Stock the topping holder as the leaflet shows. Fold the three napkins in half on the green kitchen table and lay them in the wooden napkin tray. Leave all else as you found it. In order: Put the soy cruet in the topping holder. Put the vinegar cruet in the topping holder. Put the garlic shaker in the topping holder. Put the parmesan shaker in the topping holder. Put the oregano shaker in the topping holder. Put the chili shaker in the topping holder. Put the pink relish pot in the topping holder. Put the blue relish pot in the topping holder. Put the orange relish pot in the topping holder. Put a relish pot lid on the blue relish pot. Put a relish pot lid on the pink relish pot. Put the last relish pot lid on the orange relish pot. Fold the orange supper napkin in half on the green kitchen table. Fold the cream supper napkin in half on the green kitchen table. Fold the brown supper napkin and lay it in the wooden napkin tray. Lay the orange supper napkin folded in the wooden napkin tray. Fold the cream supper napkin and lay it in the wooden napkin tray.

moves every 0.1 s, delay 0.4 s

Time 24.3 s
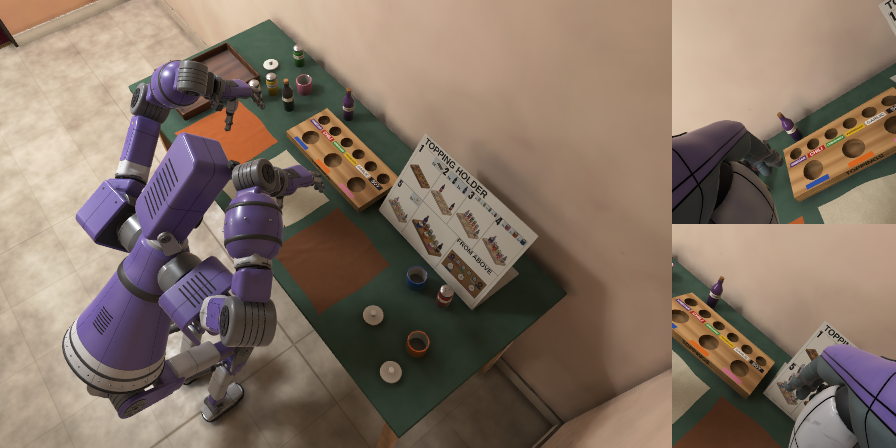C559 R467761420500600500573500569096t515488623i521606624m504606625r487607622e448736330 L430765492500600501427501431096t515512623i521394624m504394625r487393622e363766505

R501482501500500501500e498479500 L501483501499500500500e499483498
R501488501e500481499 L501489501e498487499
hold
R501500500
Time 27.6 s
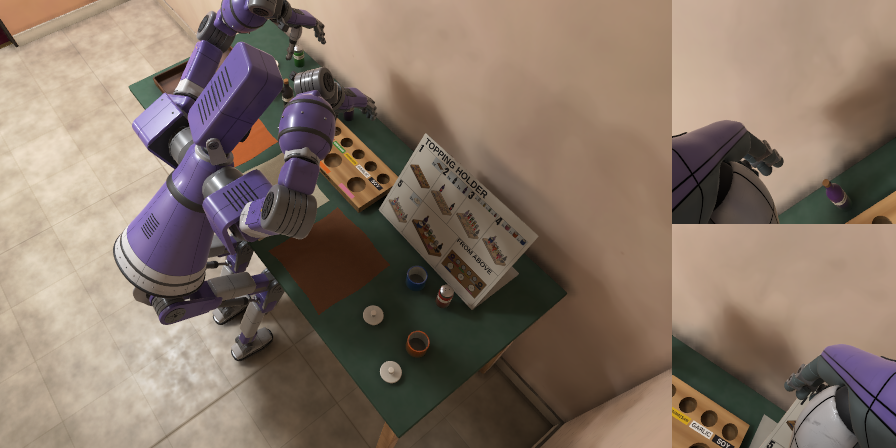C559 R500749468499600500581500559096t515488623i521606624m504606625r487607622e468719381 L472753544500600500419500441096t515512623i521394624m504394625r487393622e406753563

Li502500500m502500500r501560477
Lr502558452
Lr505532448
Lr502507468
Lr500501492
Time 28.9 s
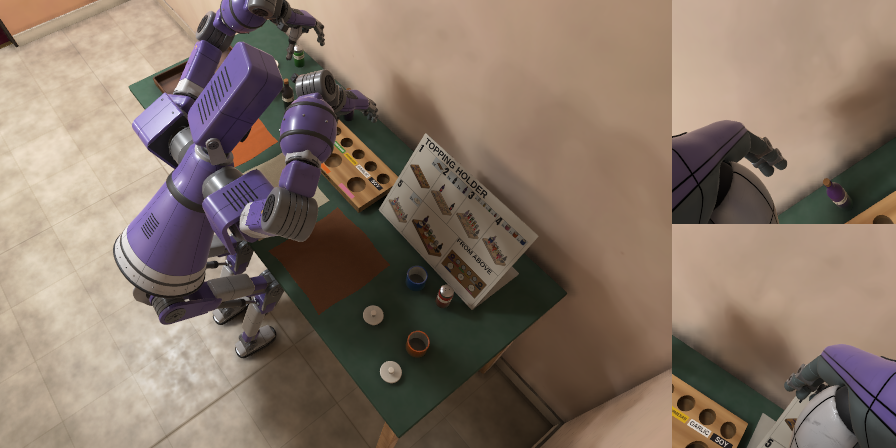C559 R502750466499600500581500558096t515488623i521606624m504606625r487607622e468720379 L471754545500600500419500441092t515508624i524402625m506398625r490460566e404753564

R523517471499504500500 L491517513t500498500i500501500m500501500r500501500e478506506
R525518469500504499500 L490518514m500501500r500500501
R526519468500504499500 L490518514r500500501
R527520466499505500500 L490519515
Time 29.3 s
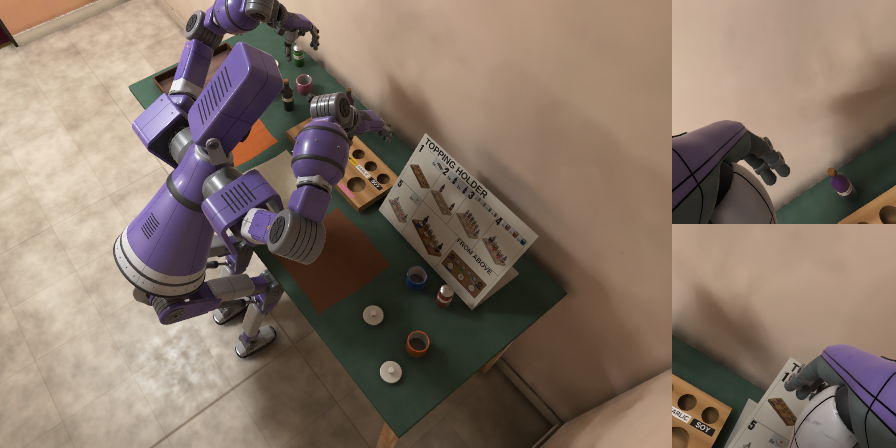C559 R511757455499600501584500554096t515488623i521606624m504606625r487607622e472729370 L468761550500600500419500441073t515497624i524410626m506409625r490460566e395755567

R527521465499505500500 L490520516
R528521465499505500500 L489521517
R529521464499505500500 L489521516
R529521463499505499500 L490521516
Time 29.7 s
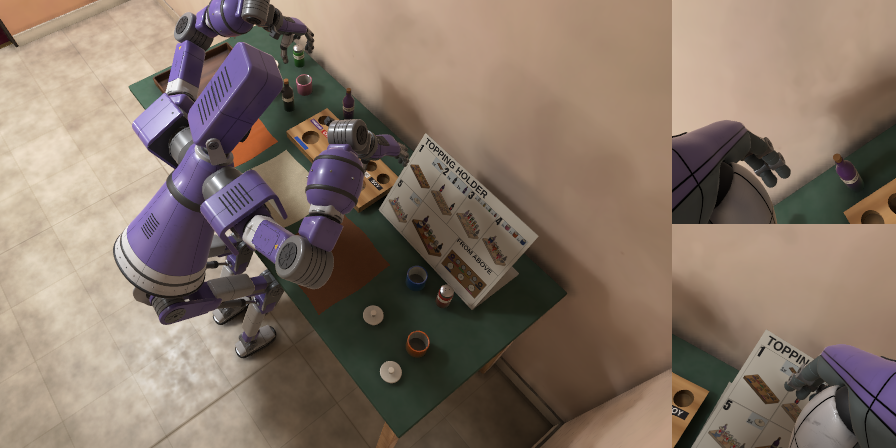C559 R521765442500600501587500549096t515488623i521606624m504606625r487607622e475742362 L464768556500600500419500441068t515495624i524412626m506411625r490460566e386759570

R529521463499505499500 L489521516
R529521465499505500500e531576519 L490521516
R527521467499505500500e520557518 L490520516
R527523465499505500500e507541511 L490520516
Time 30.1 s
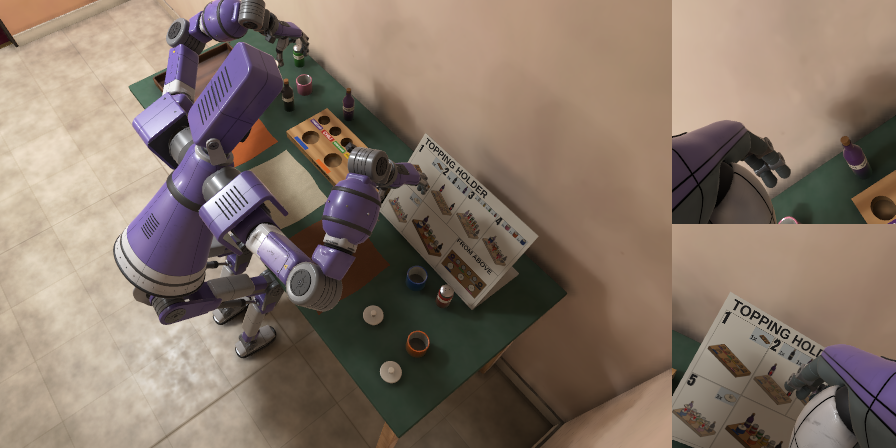C559 R533773427499600501591500542096t515488623i521606624m504606625r487607622e480759356 L460777562500600500419500441069t515495624i524411626m506412625r490460567e378765572

R525520465499505500500e498523502 L490519513
R524518467499505500500e495514498 L492518511
R523517469499505500500e495508497 L494519509
R523517470499504500500e497510500 L495519507
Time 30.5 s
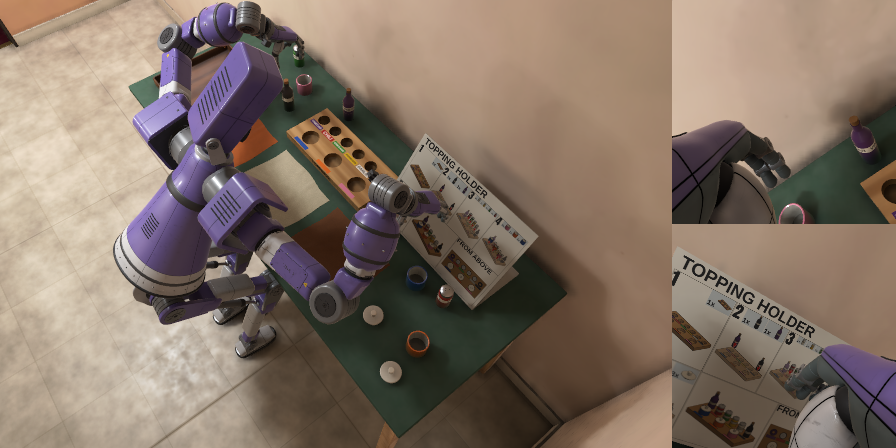C559 R546784411500600501594500535096t515488623i521606624m504606625r487607622e490790362 L455787570500600500419500441069t515495624i524411626m506412625r490460567e368772572

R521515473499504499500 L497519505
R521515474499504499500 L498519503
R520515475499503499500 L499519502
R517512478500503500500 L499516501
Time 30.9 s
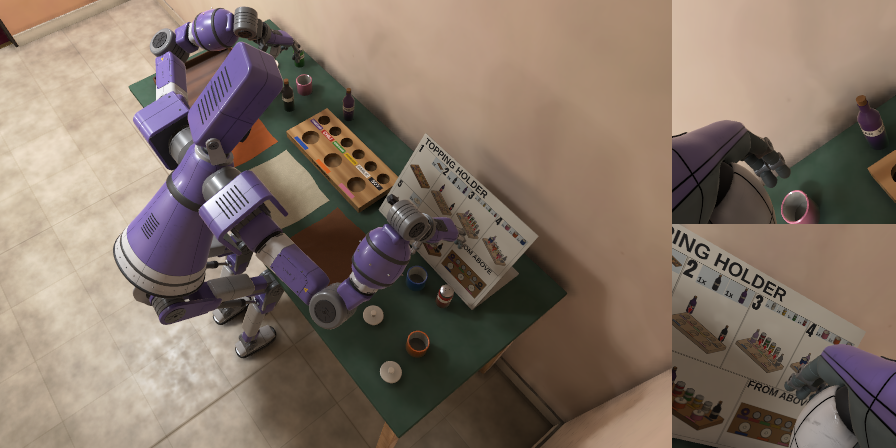C559 R556792397499600501596501529096t515488623i521606624m504606625r487607622e489796362 L452795575500600500419500441069t515495624i524411626m506412625r490460567e362775571

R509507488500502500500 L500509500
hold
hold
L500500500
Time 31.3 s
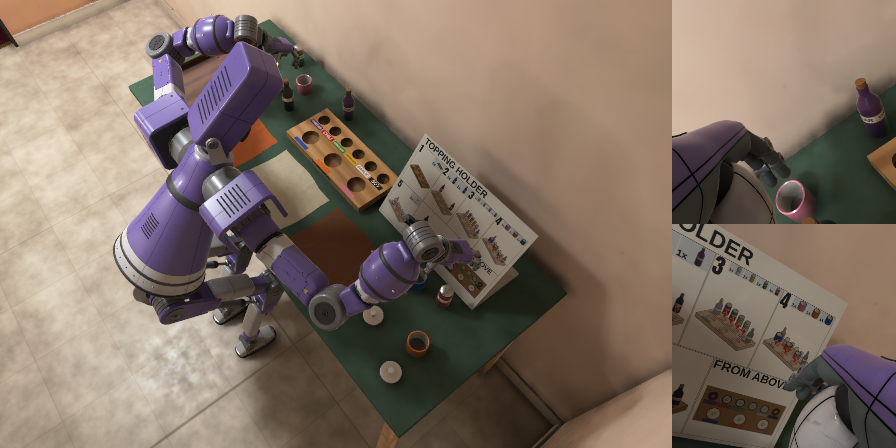C559 R565798386500600500597500525096t515488623i521606624m504606625r487607622e488798362 L451803576500600500419500441069t515495624i524411626m506412625r490460567e359777571

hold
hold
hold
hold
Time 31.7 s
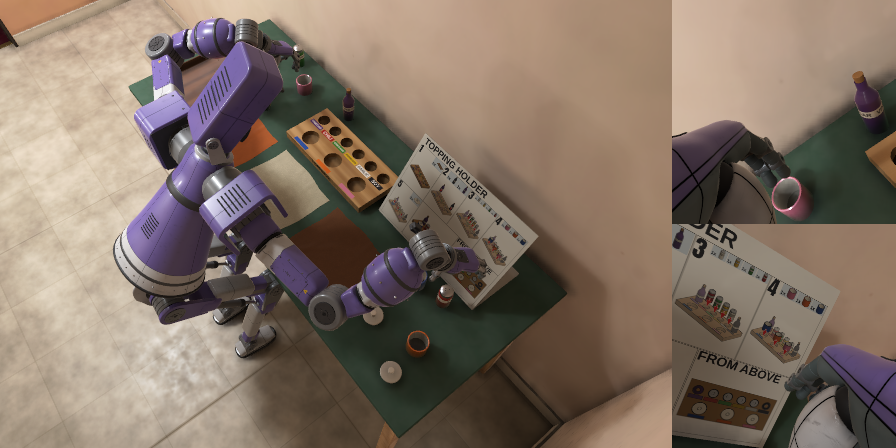C559 R566799384500600500597500523096t515488623i521606624m504606625r487607622e488798362 L451804576500600500419500441069t515495624i524411626m506412625r490460567e359777571

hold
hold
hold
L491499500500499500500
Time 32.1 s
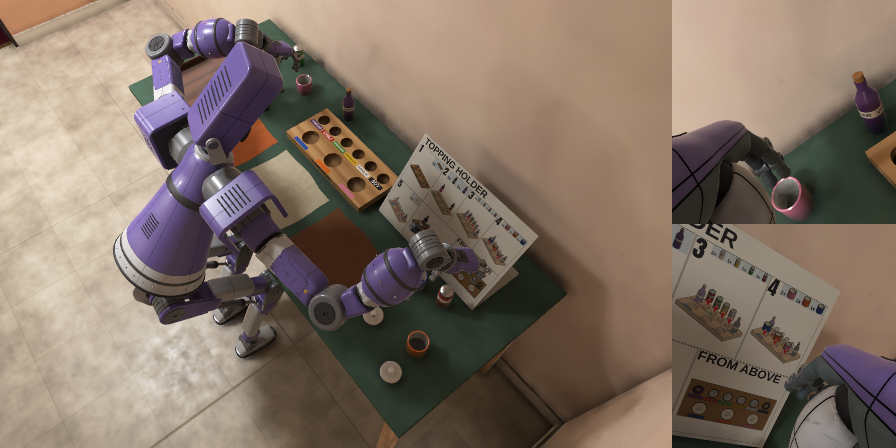C559 R566799384500600500597500523096t515488623i521606624m504606625r487607622e488798362 L451804576500600500419500441069t515495624i524411626m506412625r490460567e359777571

L480499501
L473499501
L470498501
L470498502
L470498502
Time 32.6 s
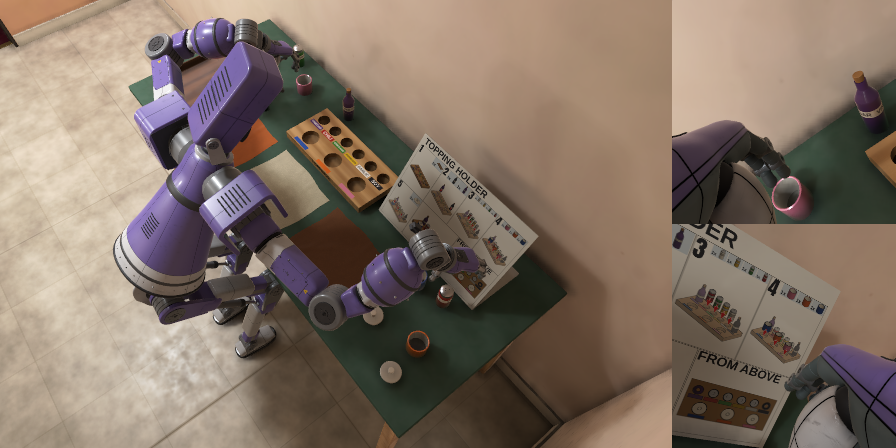C559 R566799385500600500597500523096t515488623i521606624m504606625r487607622e488798362 L448804576500600500420500440069t515495624i524411626m506412625r490460567e355777570

L472499501
L477499501
L486499501
hold
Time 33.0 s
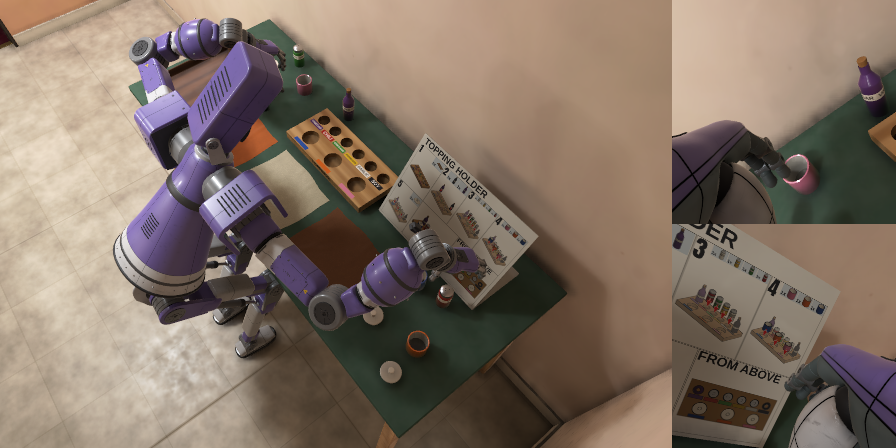C559 R566799385500600500597500523096t515488623i521606624m504606625r487607622e488798362 L438803576500600500420500440069t515495624i524411626m506412625r490460567e346777566

hold
hold
L500511500
L500522500
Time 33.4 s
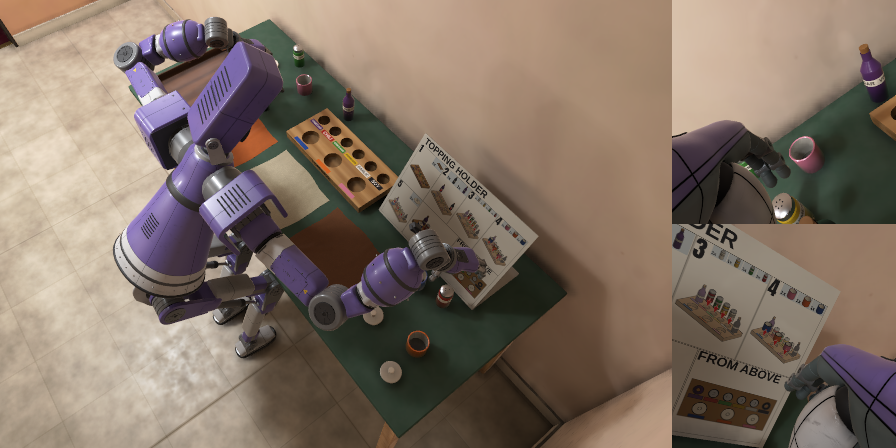C559 R566799384500600500597500523096t515488623i521606624m504606625r487607622e488798362 L428803577500600500420500440069t515495624i524411626m506412625r490460567e336777561

L500529500
L501531500
L500533500
L500532500
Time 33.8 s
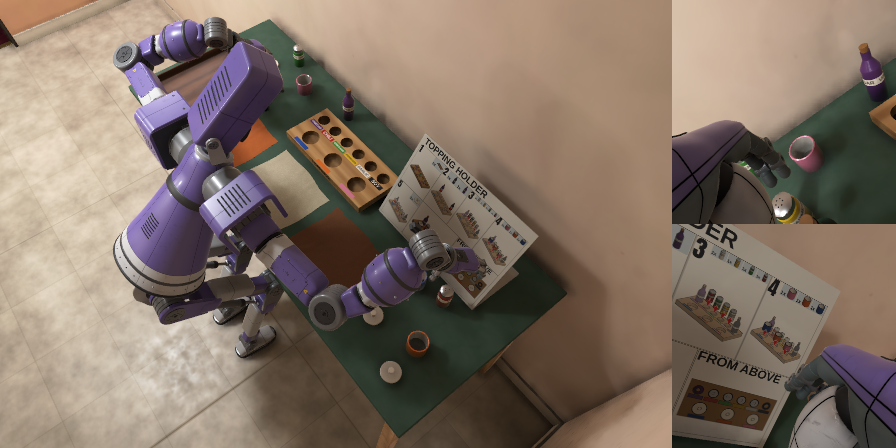C559 R566799384500600500597500523096t515488623i521606624m504606625r487607622e488798362 L428804577500600500420500440069t515495624i524411626m506412625r490460567e336777561

L500530500
L500525500
L500515500
L500506500501500501500
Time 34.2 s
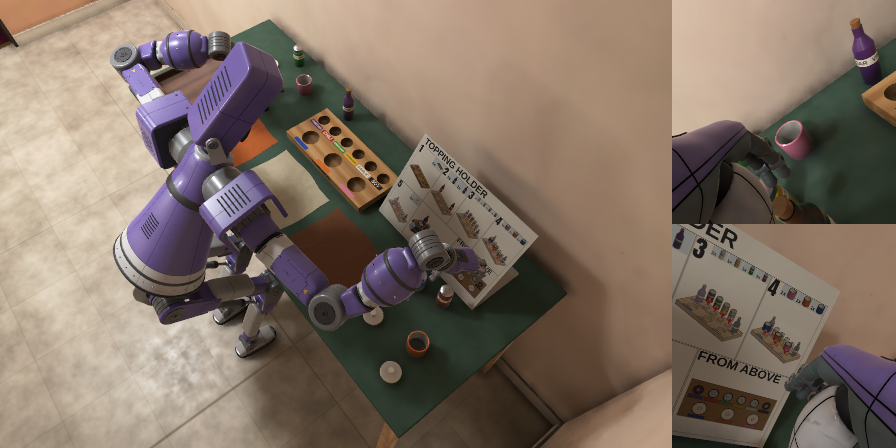C559 R566799385500600500597500523096t515488623i521606624m504606625r487607622e488798362 L428817577500600500420500440069t515495624i524411626m506412625r490460567e333778559

hold
L500500500500500500500
L500500500
hold
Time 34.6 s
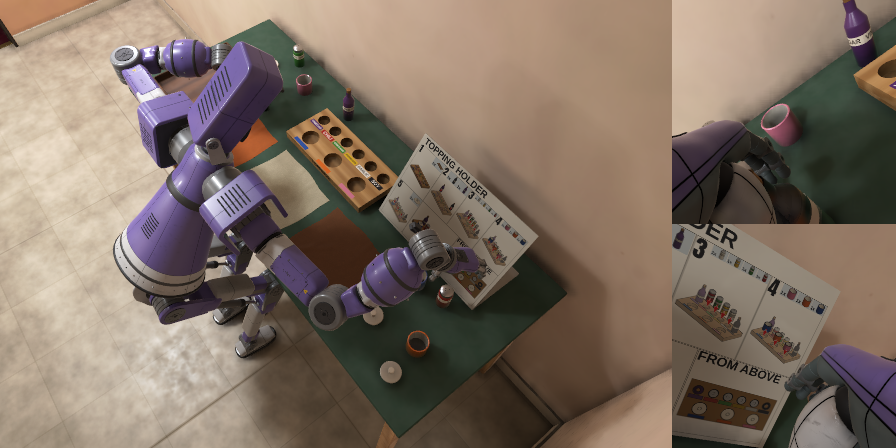C559 R566799385500600500597500523096t515488623i521606624m504606625r487607622e488798362 L428827577500600500420500440069t515495624i524411626m506412625r490460567e333778559

Lt500497500i500502500m500503500
Lt500491500i500508500m500508500
Lt500488500i500511500m500512500
Lt500488500i500511500m501512500
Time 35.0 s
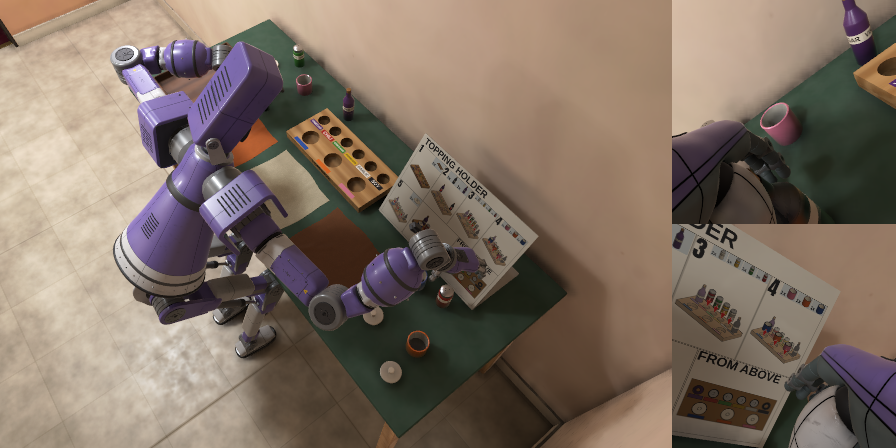C559 R566799385500600500597500523096t515488623i521606624m504606625r487607622e488798362 L428828577500600500420500440069t515495624i524411626m506412625r490460567e333778559

Lt500490500i500512500m501512500
Lt500491500i500511500m500505500
Lt500493500i500506500m500505500
Lt500498499i500501499m500502499r500500499
Lt501491498i499505499m500506498r500500497
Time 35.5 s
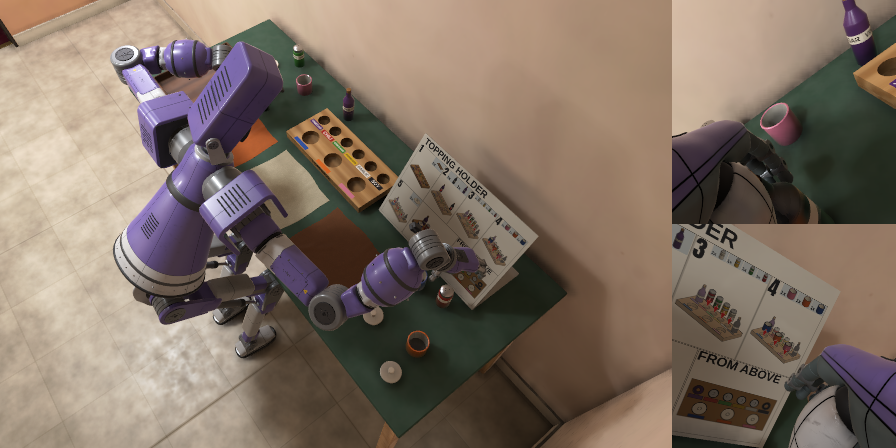C559 R566799385500600500597500523096t515488623i521606624m504606625r487607622e488798362 L428828577500600500420500440046t515484624i524422626m506423625r490460567e333778559

Lt502482495i498509497m499510496
Lt502480495i498510498r500500497
Lt501479495i499512498m500511497r500500497
Lm500511497r500500497
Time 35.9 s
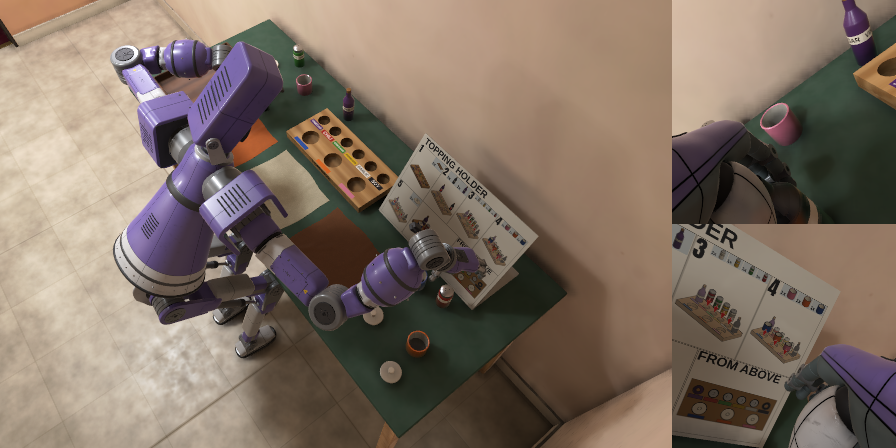C559 R566799385500600500597500523096t515488623i521606624m504606625r487607622e488798362 L428828577500600500420500440035t515479625i524429626m507429626r490460566e333778559

Li499512497r500500497
Lr500500497
L500498500
L500487500i499510497r500499497
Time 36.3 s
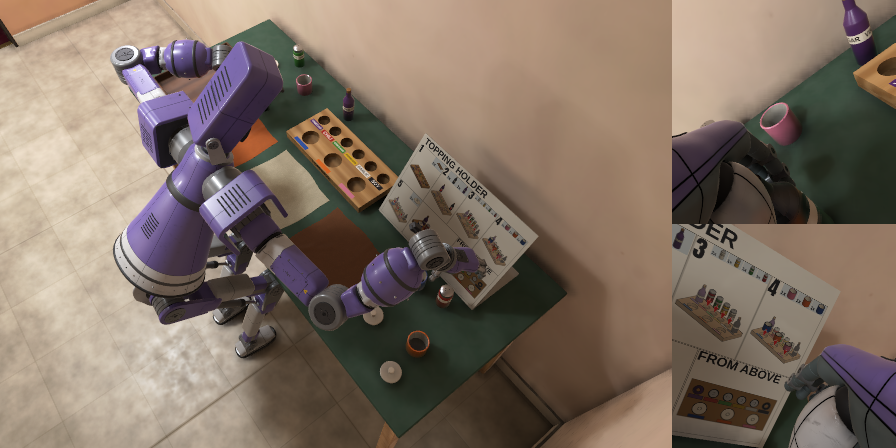C559 R566799385500600500597500523096t515488623i521606624m504606625r487607622e488798362 L428828577500600500420500440033t516478624i523430625m506431625r490460562e333779559

L501475499
L501470499
L502470498r500499499
L505473495
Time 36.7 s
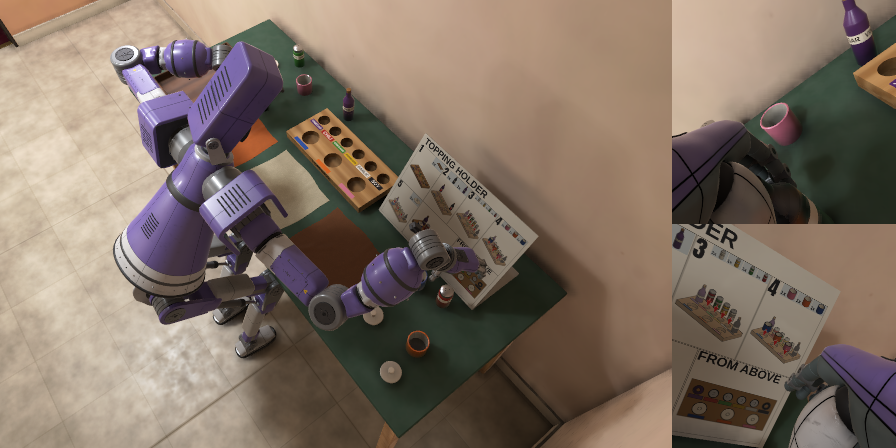C559 R566799385500600500597500523096t515488623i521606624m504606625r487607622e488798362 L428827577500600500420500440032t515478624i524431625m506431625r490460559e333778559

L510479491500501500500
L516488487r500499500
L521494482500502500500
L525498479
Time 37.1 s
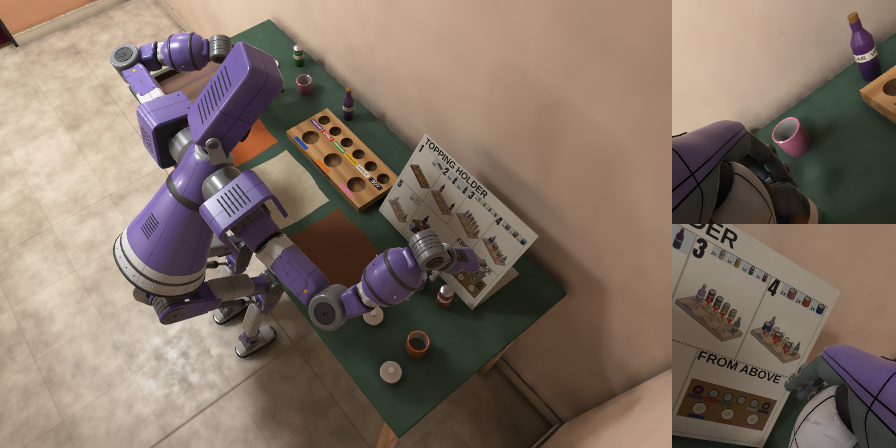C559 R566799385500600500597500523096t515488623i521606624m504606625r487607622e488798362 L429815576500600500420500440032t515478624i524431625m506431625r490458556e335778560

L527499477500502500500e532500516
L529500475500502500500e534498515
L529499475500502500500
L529500474500502500500
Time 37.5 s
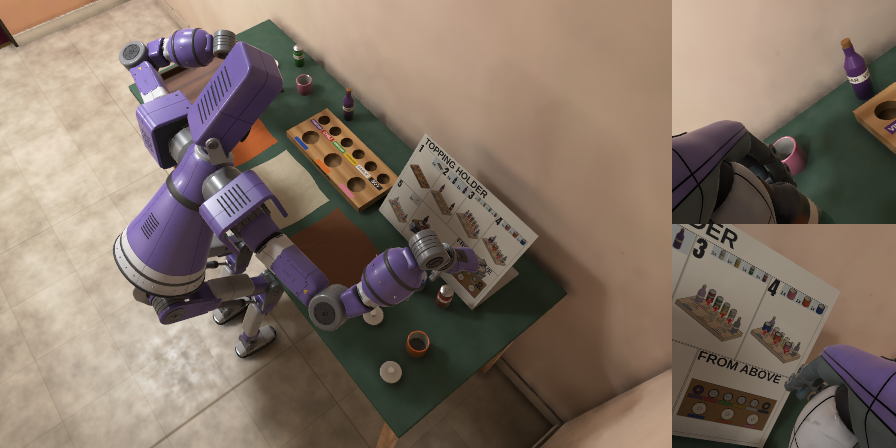C559 R566799385500600500597500523096t515488623i521606624m504606625r487607622e488798362 L436810570500600500419500442032t515478624i524431625m506431625r490457556e344779565

L530500474500502500500
L531500472500502500500
L533500472500502500500
L533500472500502499500
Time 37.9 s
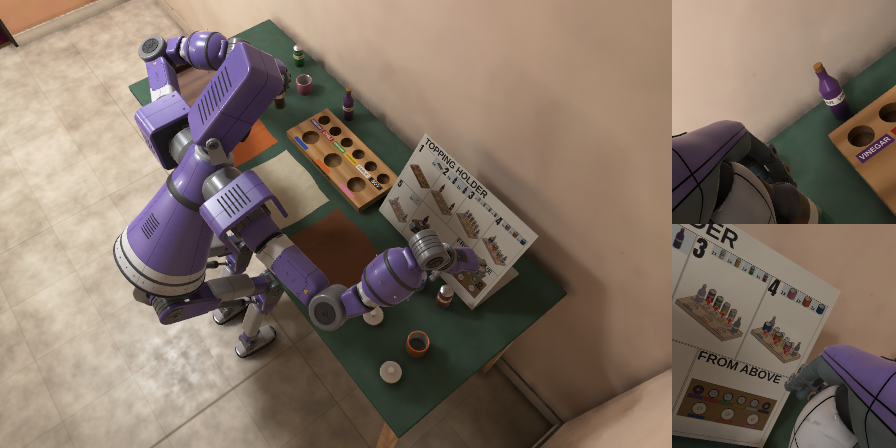C559 R566799385500600500597500523096t515488623i521606624m504606625r487607622e488798362 L448810560499600500417500444032t515478624i524431625m506431625r490457556e360778571

L533500471500502499500
L533500471500502500500e547497496
L534500471500503500500e546496493
L534500471e545496490
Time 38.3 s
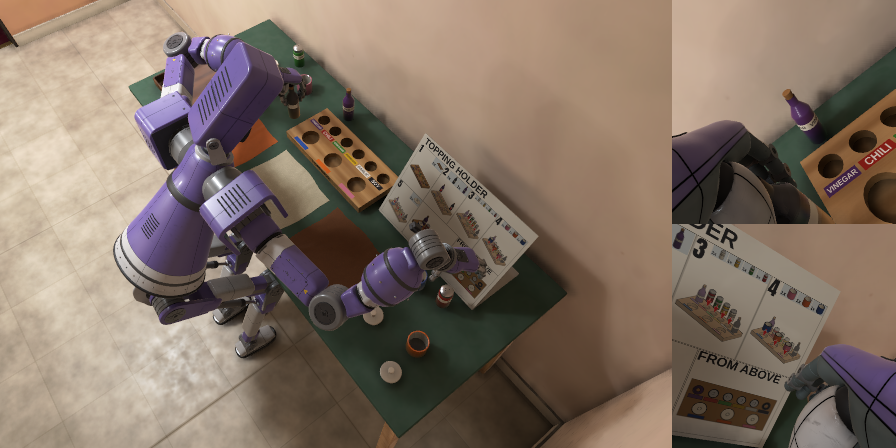C559 R566799385500600500597500523096t515488623i521606624m504606625r487607622e488798362 L459810550499600500416500446032t515478624i524431625m506431625r490457556e375779573

L535500470500502499500e545497487
L534500471500502500500e542497485
L533500471500503500500e540497483
L532500472e538499481
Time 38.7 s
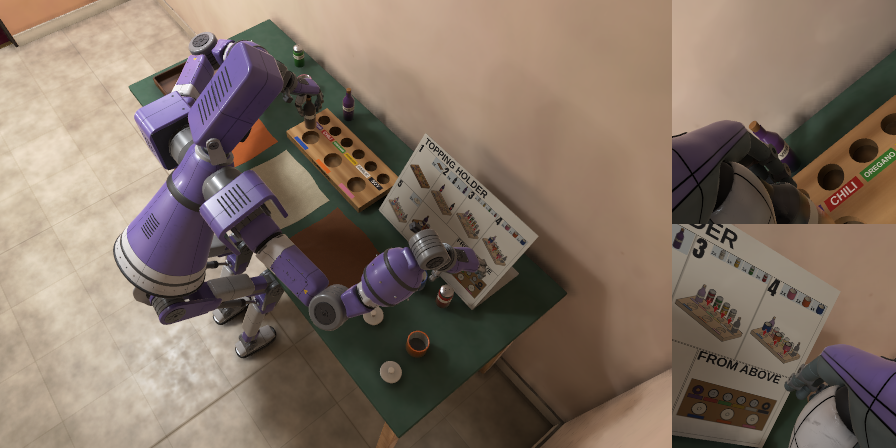C559 R566799385500600500597500523096t515488623i521606624m504606625r487607622e488798362 L473811538499600501414500449032t515478624i524431625m506431625r490457556e395778572

L532500471500502499500e536497479
L532499472500502499500
L531499474500502499500
L529501475499502500500
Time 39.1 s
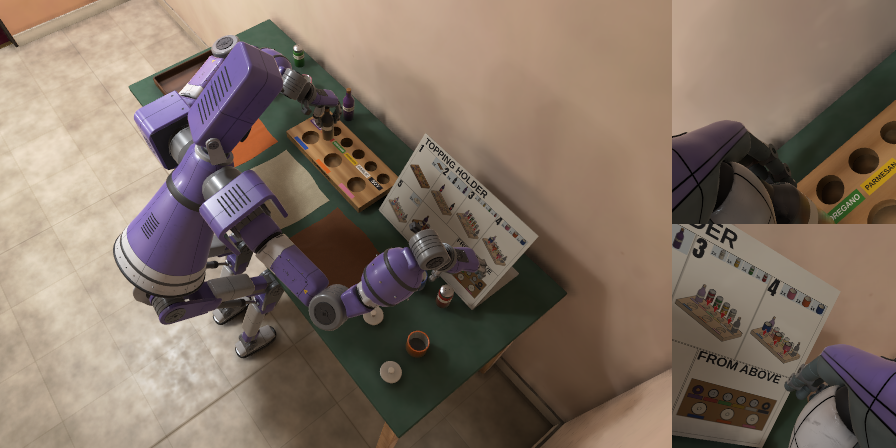C559 R566799385500600500597500523096t515488623i521606624m504606625r487607622e488798362 L488811525499600501412499452032t515478624i524431625m506431625r490457556e413777565

L529501474499502500500
L529500475500502499500
L527499476501502499500e522497476
L526499477500502499500e520495476
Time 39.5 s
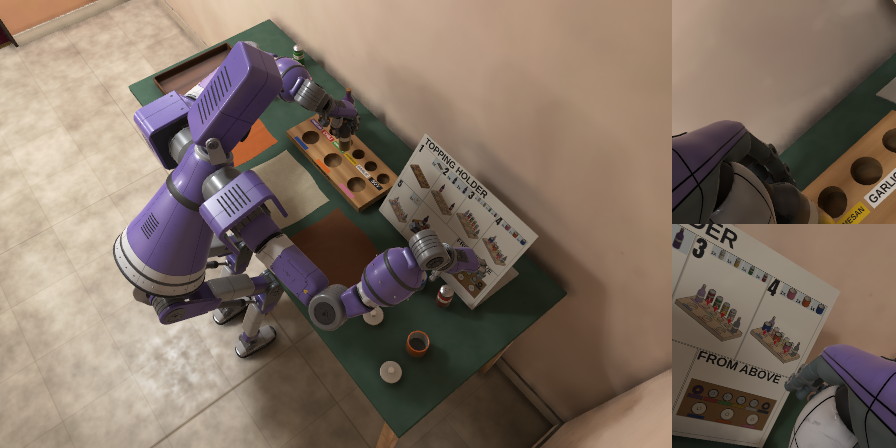C559 R566799384500600500597500523096t515488623i521606624m504606625r487607622e488798362 L501811513499600501411500454032t515478624i524431625m506431625r490457556e428776556

L525500478500502500500e519497475
L526499478500502499500e518498474
L524500479500502499500e515493475
L522503481t502478494i498511497e512490477
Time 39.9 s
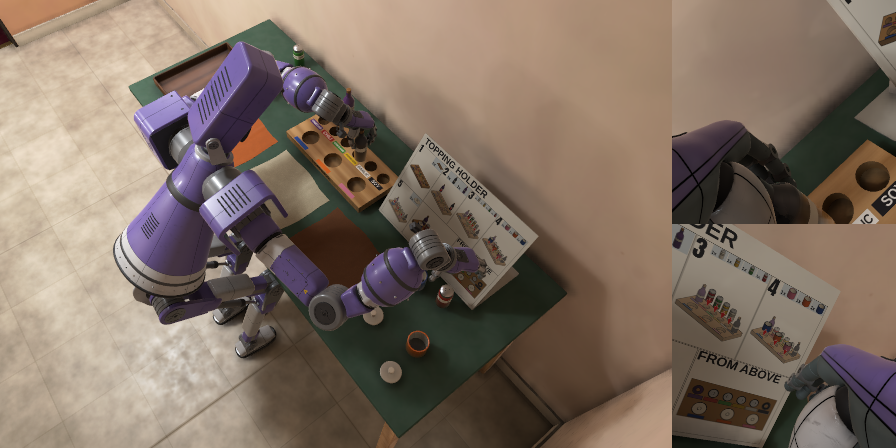C559 R566799385500600500597500523096t515488623i521606624m504606625r487607622e488798362 L513811503499600501410500457032t515478624i524431625m506431625r490457556e439775545

L518507485500501500500e510495480
L512513489e507502486
L507516493
L503512497
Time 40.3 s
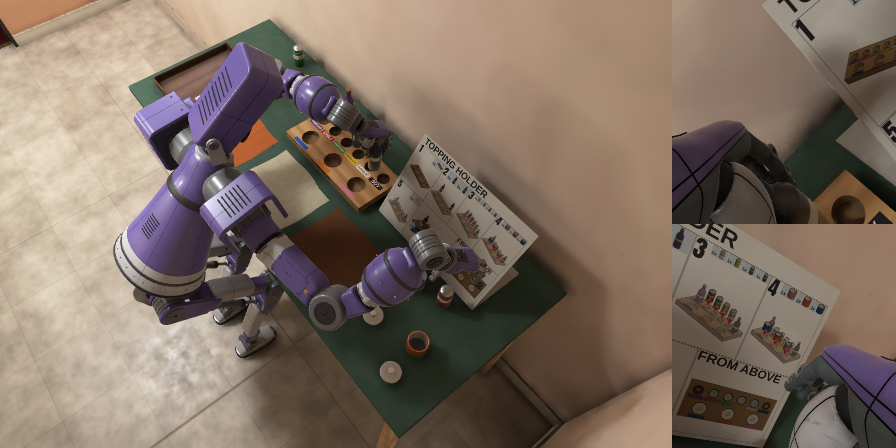C559 R566799385500600500597500523096t515488623i521606624m504606625r487607622e488798362 L525811492499600500409500460032t515478624i524431625m506431625r490457556e447772531

hold
L500500500
hold
hold
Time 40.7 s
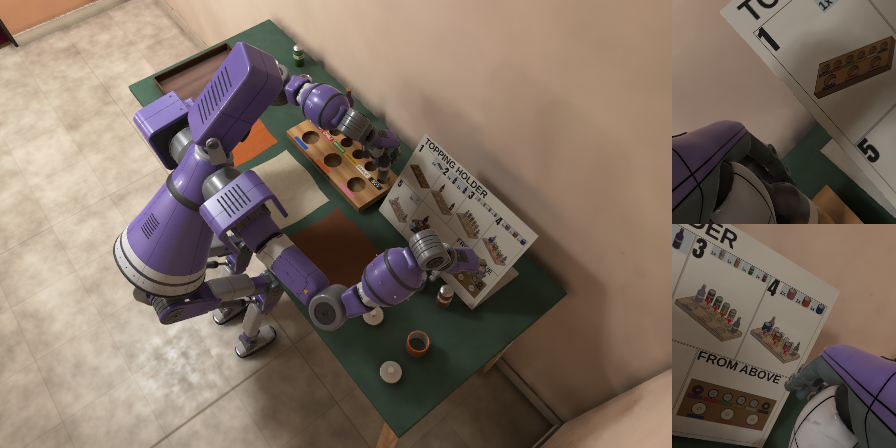C559 R566799384500600500597500523096t515488623i521606624m504606625r487607622e488798362 L530816488499600501408499460032t515478624i524431625m506431625r490457556e450773527

L500502500
L500504500
L500506500
L500506500
L500507500
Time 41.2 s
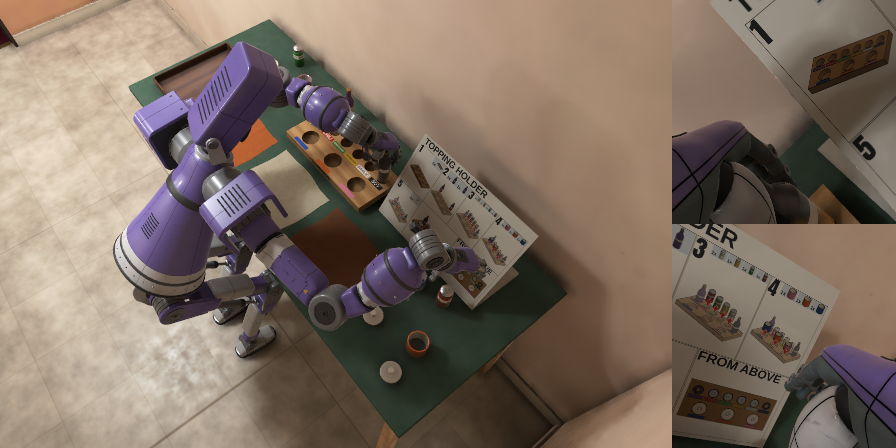C559 R566799385500600500597500523096t515488623i521606624m504606625r487607622e488798362 L530818488499600500408500460032t515478624i524431625m506431625r490457556e450774527

L500507500
L500507500
L500507500500500499500
L500506500
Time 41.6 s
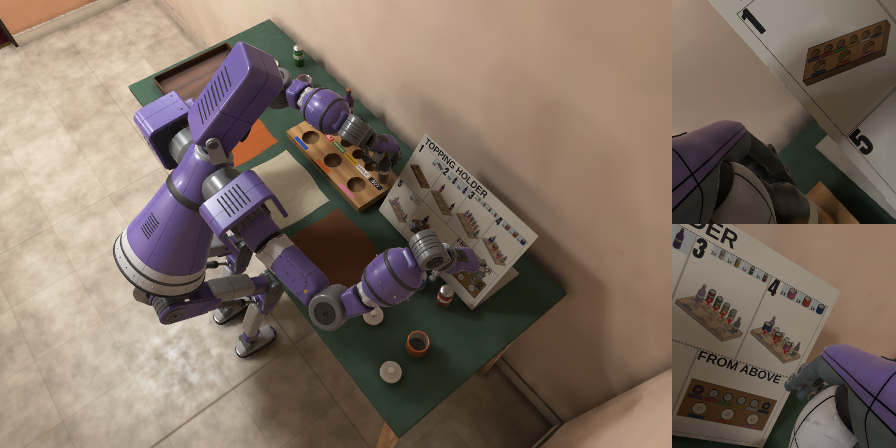C559 R566799385500600500597500523096t515488623i521606624m504606625r487607622e488798362 L530820488499600500408500460032t515478624i524431625m506431625r490457556e450776527

L500505500
hold
L500501500
hold
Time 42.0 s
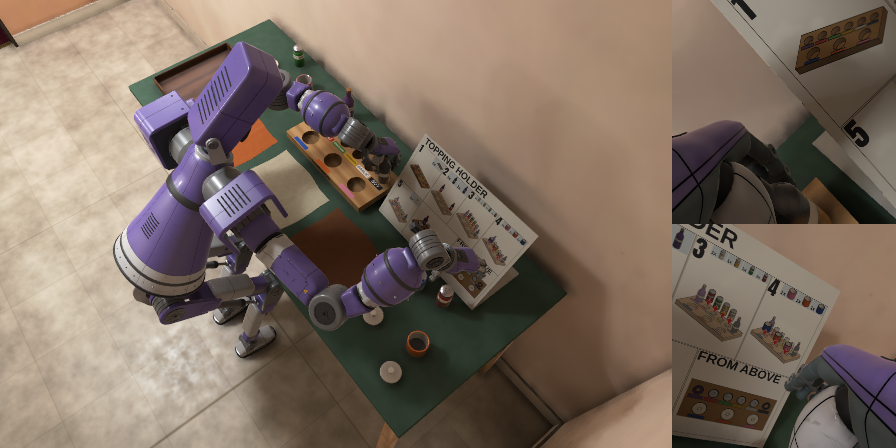C559 R566799385500600500597500523096t515488623i521606624m504606625r487607622e488798362 L530824488500600500408500460032t515478624i524431625m506431625r490457556e450777527

hold
Lt501489498i499506499m500505499
Lt500501500i500501500m500501500
Li500499500m500499500
Lt500501500i500498500m500498500
Lt500501500i500498500m500498500
Lt500502500i500497500m500497500
Lt500508500i500492500m500491500r500501504
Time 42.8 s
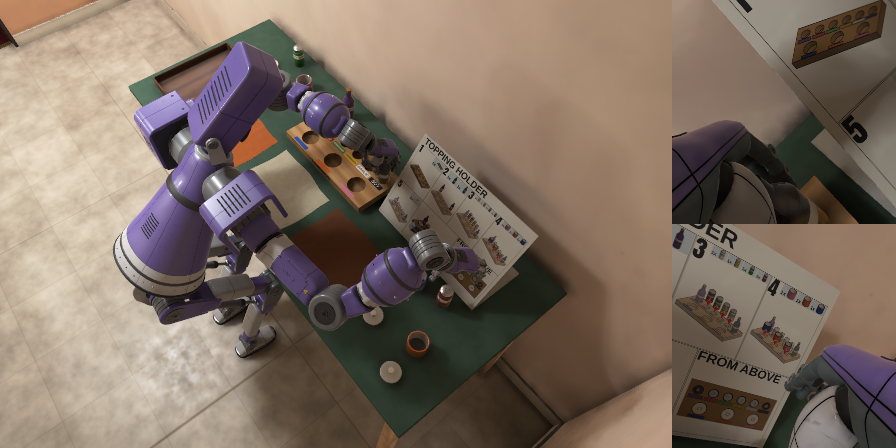C559 R566799385500600500597500523096t515488623i521606624m504606625r487607622e488798362 L530825488500600500408500460034t515479624i524430626m506431626r490457556e450778528

Lt500512500i500487500m500486500r500501505
Li500488500m500488500r500501505
Lr500501505
Lr500501505
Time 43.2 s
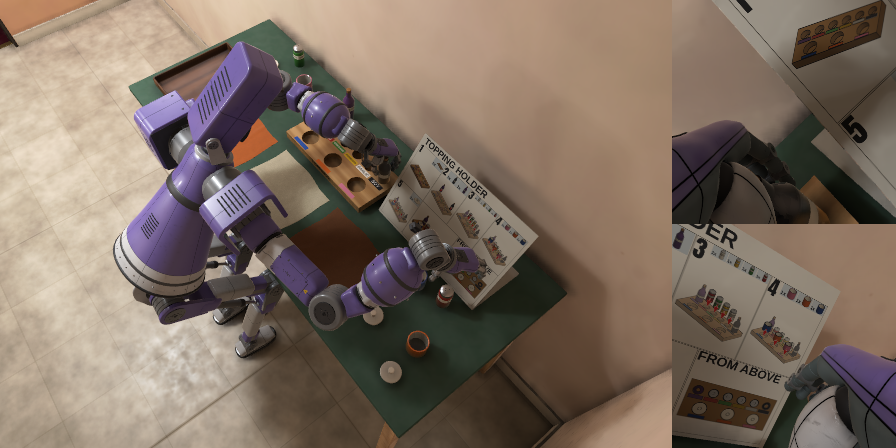C559 R566799385500600500597500523096t515488623i521606624m504606625r487607622e488798362 L530825488500600500408500460043t515483624i524425626m506425626r490458557e450778528

hold
hold
hold
L500487500t500502500i500498500m500498500
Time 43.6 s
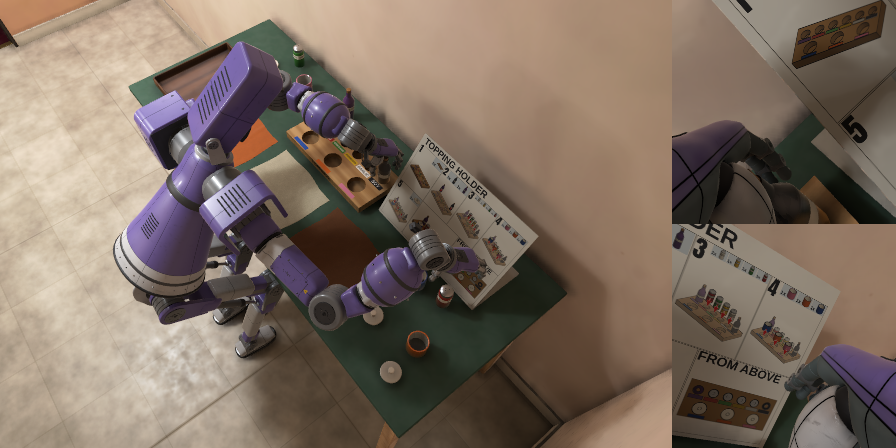C559 R566799385500600500597500523096t515488623i521606624m504606625r487607622e488798362 L530825488500600500408500460064t515493624i524414626m506414626r490459564e450778528

L500474500
L499467500
L499468500e498474498
L500466500e498469496
L500465501e497473495
